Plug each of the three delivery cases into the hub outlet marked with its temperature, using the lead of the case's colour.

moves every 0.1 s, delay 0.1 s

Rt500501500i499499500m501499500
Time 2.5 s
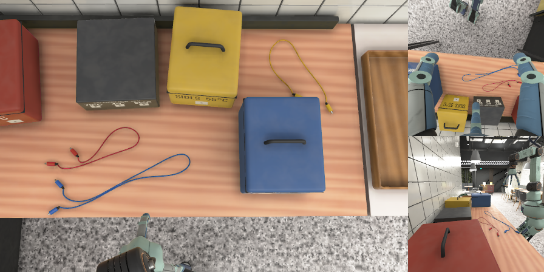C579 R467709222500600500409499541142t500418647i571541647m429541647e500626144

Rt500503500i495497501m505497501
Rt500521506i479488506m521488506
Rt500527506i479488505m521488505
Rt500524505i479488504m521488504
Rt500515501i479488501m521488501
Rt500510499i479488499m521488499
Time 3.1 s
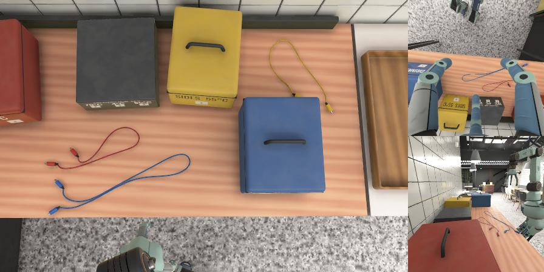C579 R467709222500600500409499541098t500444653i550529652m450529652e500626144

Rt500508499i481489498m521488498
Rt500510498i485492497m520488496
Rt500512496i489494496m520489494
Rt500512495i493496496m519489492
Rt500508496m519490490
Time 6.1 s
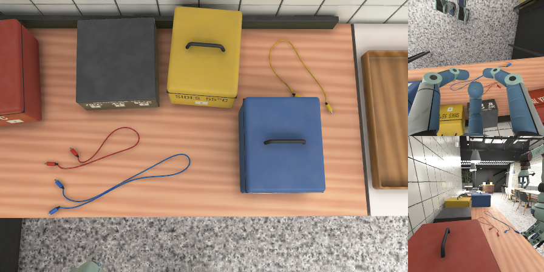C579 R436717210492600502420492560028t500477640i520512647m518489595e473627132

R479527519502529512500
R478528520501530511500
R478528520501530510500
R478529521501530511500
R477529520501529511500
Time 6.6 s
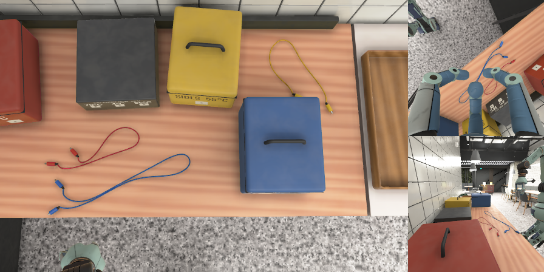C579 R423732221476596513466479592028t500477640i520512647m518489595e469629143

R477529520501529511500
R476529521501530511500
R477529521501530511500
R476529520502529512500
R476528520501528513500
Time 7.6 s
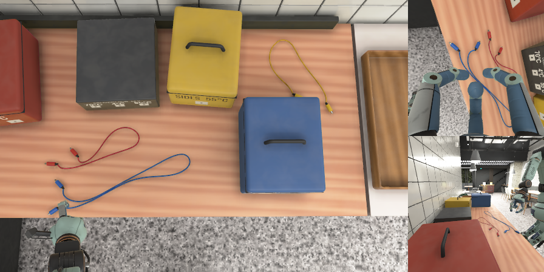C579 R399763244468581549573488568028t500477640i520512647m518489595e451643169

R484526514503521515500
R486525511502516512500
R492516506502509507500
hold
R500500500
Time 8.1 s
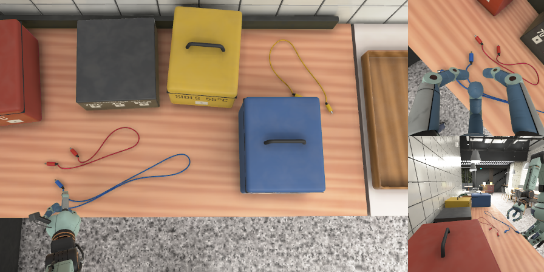C579 R391775250468571563592506539028t500477640i520512647m518489595e440655179

hold
R498502502
R493511510500499500500
R489521518500497500500
R489527519
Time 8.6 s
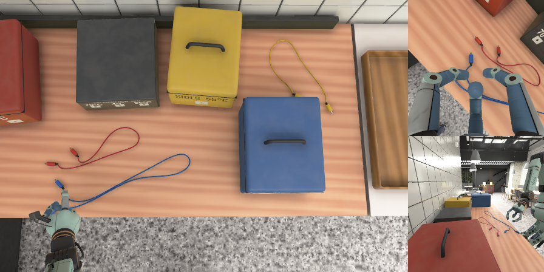C579 R390777252468571563592506540028t500477640i520512647m518489595e439657181

R491526515500499500500
R495515508500499500500
hold
hold
hold
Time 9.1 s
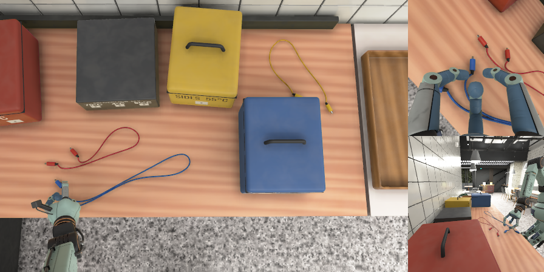C579 R386787259466571562590506542028t500477640i520512647m518489595e436667188

R490507508500499500500
R483514516500498500500
R486517513
R495513506
R499510501
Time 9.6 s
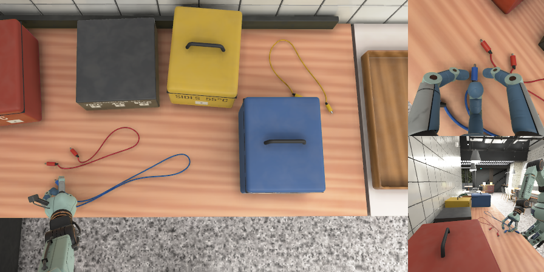C579 R381792263465571561590506544028t500477640i520512647m518489595e433673190

R500508500
R500506500t500500499
R501507500t500500498
Rt500498498
R501506499t500498498
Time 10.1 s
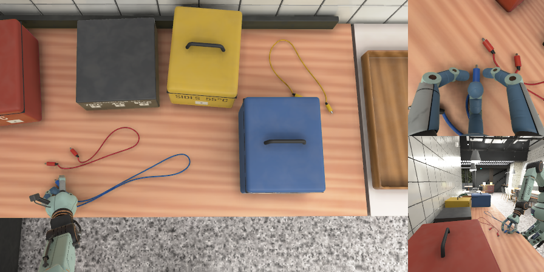C579 R380794264465570562590507544028t500477637i520512647m518489595e432675192

Rt500500498
Rt500503497
Rt500506497
R501502499t500508497
Rt500508499
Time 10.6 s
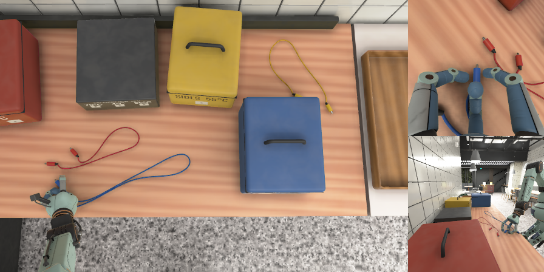C579 R380795264465571561590507544027t500479633i520512647m518489595e432676192

R501500500t500505501
Rt500499504
Rt500492506
Rt500485507
Rt500492506i492496500
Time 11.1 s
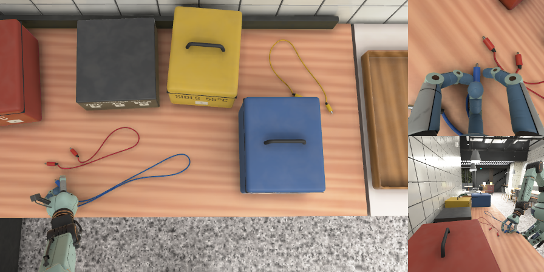C579 R380795263465571561590506544023t500485633i520512647m518489595e432675192

Rt500503504i489493497
Rt500507506i488493496
Ri488493494
Ri488493494
Ri488491493
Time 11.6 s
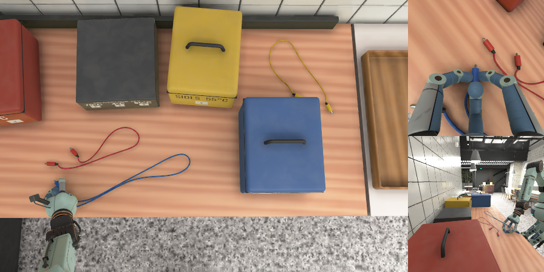C579 R380794263465571561590507544016t500485639i510507645m518489595e432675191

Ri491491494
Ri493491494
Rt500502501i493492495
Ri494492495
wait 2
R500505501i495491496
R500504501
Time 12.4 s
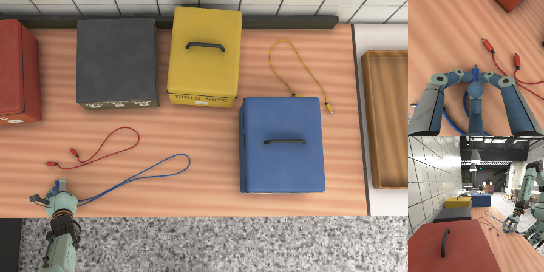C579 R380794263465571561590507544015t500485640i508507644m518489595e432675191

Rt500503500
hold
Ri495491496
R500504501i496491496
Rt500513499i489491493
Rt500515497i488490491
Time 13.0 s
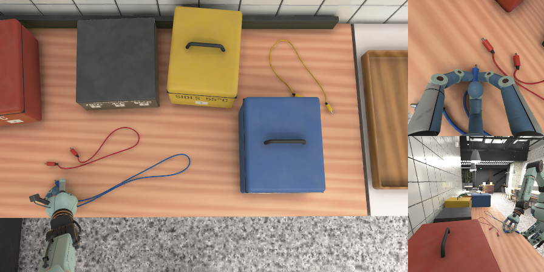C579 R380793263465571561590507544015t500485641i508506645m518489595e432674191

hold
Ri488486490
Ri489484490
hold
hold
Rt500511495i490484490
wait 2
R501501501
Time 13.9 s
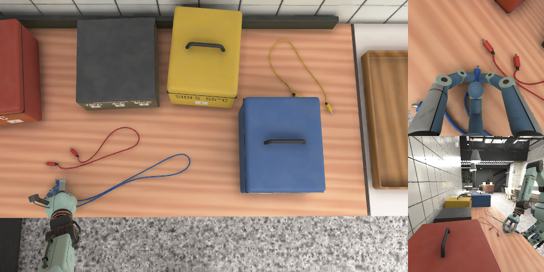C579 R380793263465571561590507544013t500489642i507510645m518489595e432674191

R501495501
R501488501
R500483500
R500489500
hold
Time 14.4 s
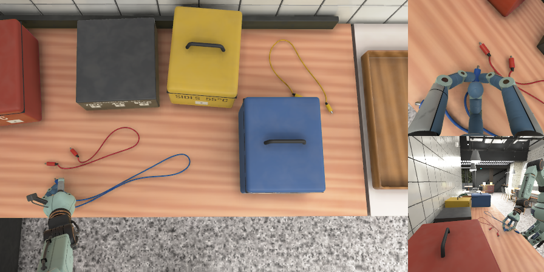C579 R380789263465571561590506544013t500489643i507510645m518489595e433671189

hold
R500500500t500511495
hold
Rt500489501i511505504
hold
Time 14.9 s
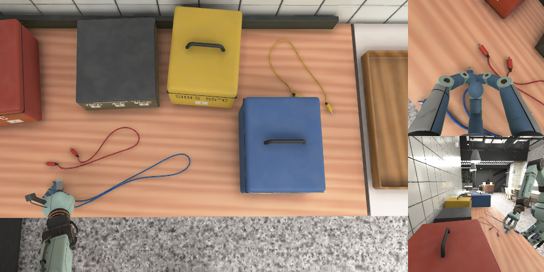C579 R380788263465571561590506544005t500494641i504504642m518489595e434670189

Rt500489501i511505504
Rt500490500i510505503
Rt500491500
Rt500494499
Rt500499498i502501500
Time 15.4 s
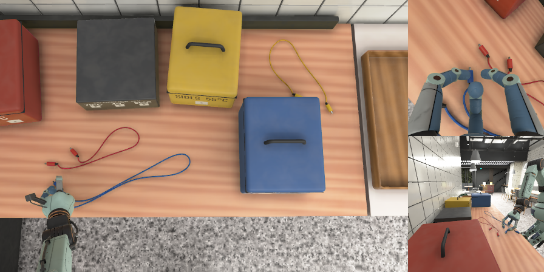C579 R380788263465571561590506544026t500478642i518510647m518489595e434670189

hold
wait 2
R511498489
R520496480
R515497485
hold
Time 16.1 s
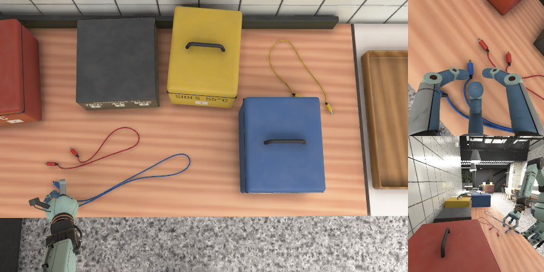C579 R385787259465571561590506544028t500477640i519511647m518489595e436667188

hold
hold
R489506507500495500500
R480512514500490500500
R484515512500493500500
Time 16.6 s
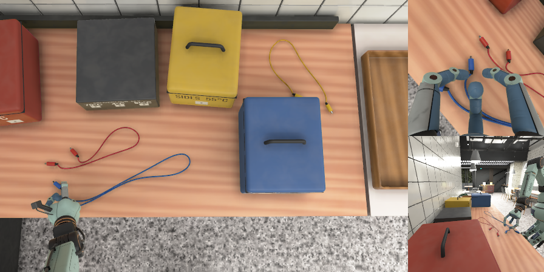C579 R384788259463571560588506546028t500477640i519511647m518489595e436668188

R493513505
R498510501
R500508500500499500500
R500506500
R501506500t500501498
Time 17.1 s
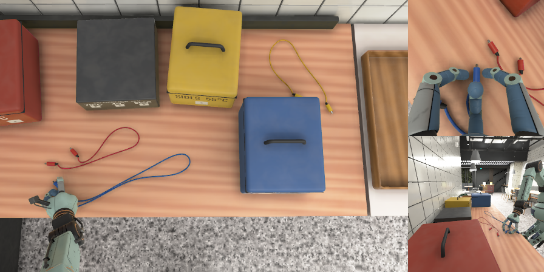C579 R379794262459571558585506552028t500477640i519511647m518489595e434674192

Rt500499498
Rt500498498
Rt500499498
Rt500501497
Rt500501499i493496501
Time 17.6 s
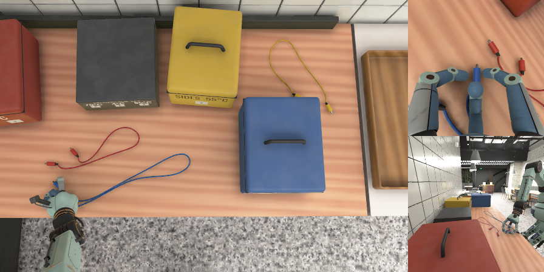C579 R379795262459571558585507552029t500476636i519511647m518489595e434675192

Rt500505501i488493496
Rt500508506i488493495
Ri486492493
Rt500504504i486493492
Ri487492492
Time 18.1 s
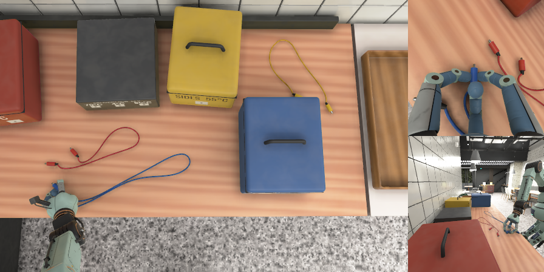C579 R379794262459571558585507552016t500482638i509506644m518489595e434675192

Ri489491491
Ri490492492
hold
Rt500502501i491492493
hold
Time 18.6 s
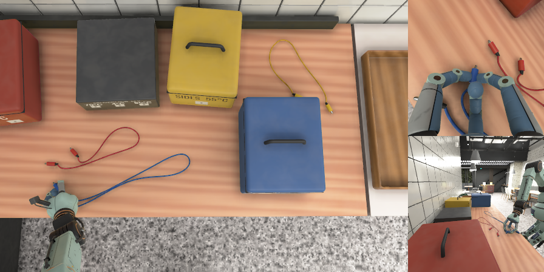C579 R379794262459571558585507553015t500482639i506505643m518489595e434675192

Ri492492494
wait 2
R500505500i493492494
R500504500
hold
Rt500503500i494492494
Ri494492495
hold
Rt500512499i489491492
Rt500513499i489490492
R501504501
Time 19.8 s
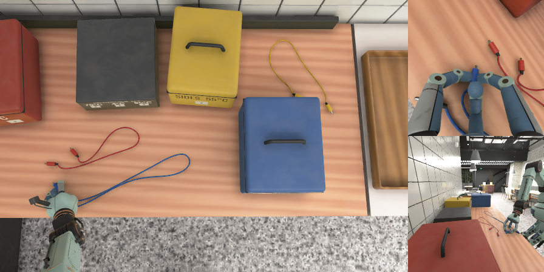C579 R379794262459571558585507553014t500484640i505507643m518489595e434674192

Rt500510498i490486491
Ri490485490
hold
hold
Ri491485491
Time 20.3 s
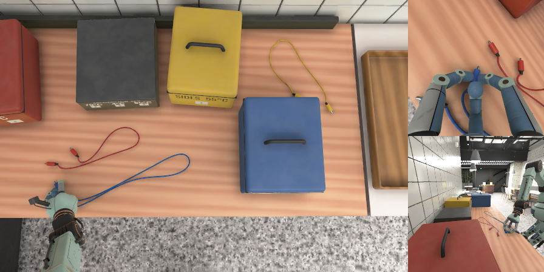C579 R379793262459571558585507553013t500486642i505509643m518489595e434674192

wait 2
R501501501
R501495501
R500488502
R500483500t500510497
R500488499t500511497
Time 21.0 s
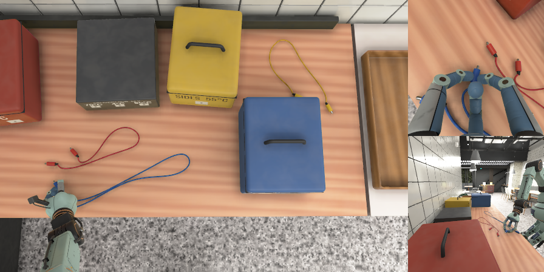C579 R379791262459571557585506552013t500486643i504508643m518489595e435672191

Rt500512497
Rt500507498
hold
hold
hold
Rt500502498i501497502
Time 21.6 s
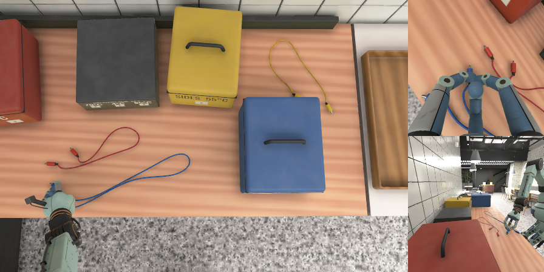C579 R379788262459571557585506552005t500492643i501502640m518489595e435670190

Rt500489501i512505505
hold
Rt500489501
Rt500489500i510506502
Rt500490500i509505502
Rt500494499
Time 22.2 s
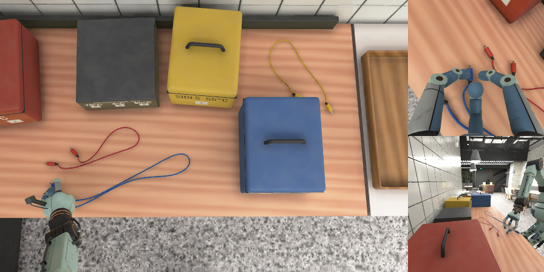C579 R379788262459571557585506552022t500478644i513508645m518489595e435670190

Rt500499498
Rt500502498
Rt500503498
Rt500503498
Rt500502498
R502499499
R512497491t500501499
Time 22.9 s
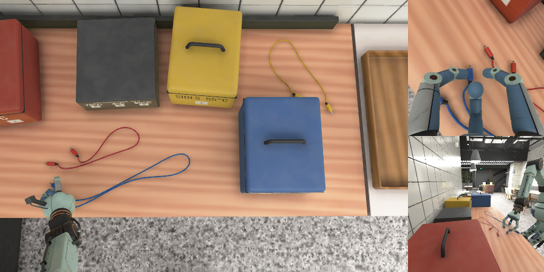C579 R379788262459571557585506552029t500476641i520512647m518489595e435670190

R521494483
R517495487
hold
hold
hold
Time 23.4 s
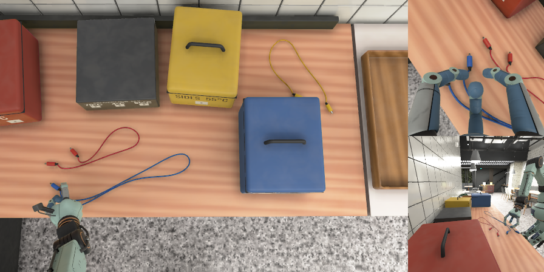C579 R386786257459571558585506552029t500477640i520512647m518489595e439666188

R487507507500496500500
R475514512500493500500
R480516510500495500500
R491514505
R498510502
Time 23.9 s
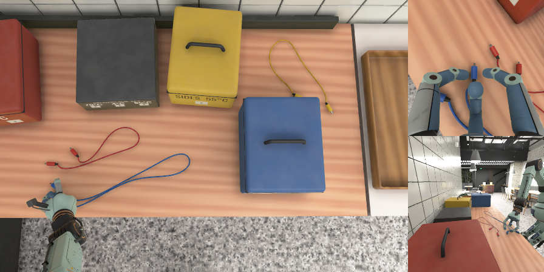C579 R378791261456571554581506558029t500477640i520512647m518489595e435672191

R500507500
R501505500
R501505500t500501498
Rt500499498
R501505499t500498498
